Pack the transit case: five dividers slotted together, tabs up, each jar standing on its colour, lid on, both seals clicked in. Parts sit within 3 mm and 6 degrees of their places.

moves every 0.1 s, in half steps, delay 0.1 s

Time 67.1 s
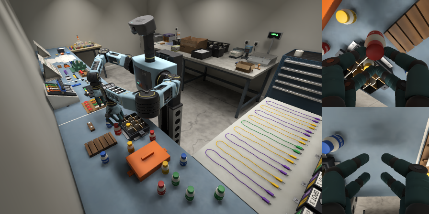C535 R379656487500600500438500579018t519483631i519517631m481517631r481483631e381586562 L427647427500600499401500512023t519519630i519480631m481495630r481506630e477581374

L515502655
L514504638
L511510608
L508520569
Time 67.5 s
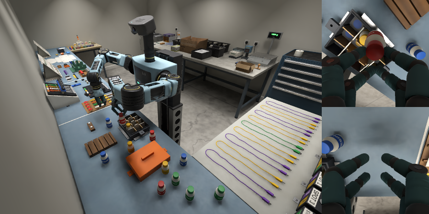C535 R379656487500600500438500579018t519483631i519517631m481517631r481483631e381586562 L428647449500600499401500513023t519519630i519480631m481495630r481506630e465580383

L505522537
hold
hold
hold
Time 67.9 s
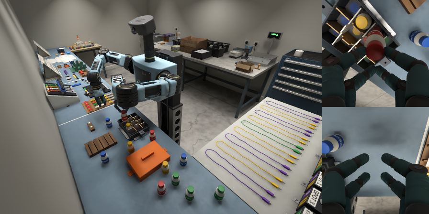C535 R379656487500600500438500579018t519483631i519517631m481517631r481483631e381585562 L429650458500600500401500512023t519519630i519480631m481495630r481506630e459582389

L502500501
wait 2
L499500498
L497504495
L497510495
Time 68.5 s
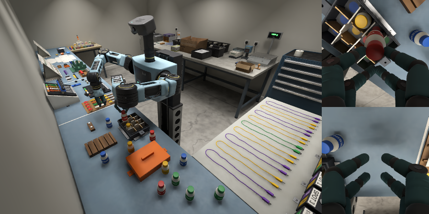C535 R379656487500600500438500579018t519483631i519517631m481517631r481483631e381586562 L429650458500600500401500513023t519519630i519480631m481495630r481506630e459582389

L499520498
L501534498
L502548499
L504558499
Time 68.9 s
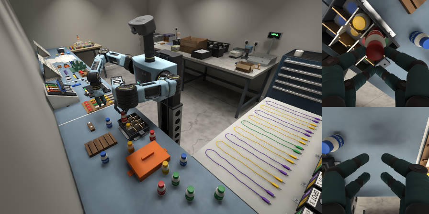C535 R379656487500600500438500579018t519483631i519517631m481517631r481483631e381586562 L428653458500600500401500512023t519519630i519480631m481495630r481506630e459583389

L504562501
L504562499
L504560499e491520510
Re499498498 L502550499e493518508
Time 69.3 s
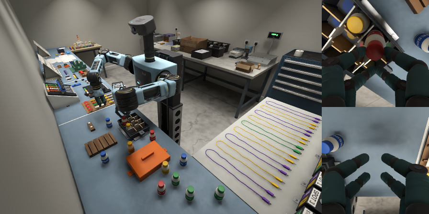C535 R379656487500600500438500579018t519483631i519517631m481517631r481483631e381585562 L428664458501600500401501512023t519519630i519480631m481495630r481506630e457589390

L502540501
L502528501499500502500
L502516499
hold
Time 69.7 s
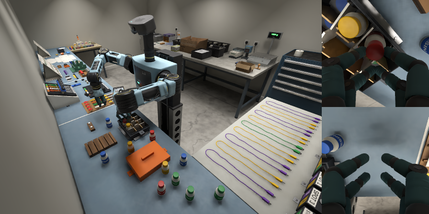C535 R379656487500600500438500579018t519483631i519517631m481517631r481483631e381585562 L428671458500600500401500512023t519519630i519480631m481495630r481506630e456591391

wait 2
Lt500495499i500508498m500507497r500493497
L502498501t500499500i500499500m500501500r500501500
Lt500502500i500498500m500498500r500502500
L502496501t500504500i500496500m500496500r500504500
